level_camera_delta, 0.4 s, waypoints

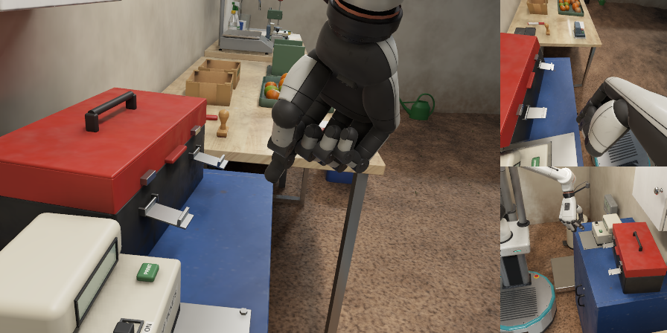R 50 204 472, -44 90 -7, 53 32 78, 0, tips 30 62 114, 25 65 176, 9 62 106, -14 57 94, -31 55 85. Camera 396, 3 39 92, 100 -7 0

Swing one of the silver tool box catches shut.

R483553521491527520500t500500500i500503501m500500500r500500500l500500500
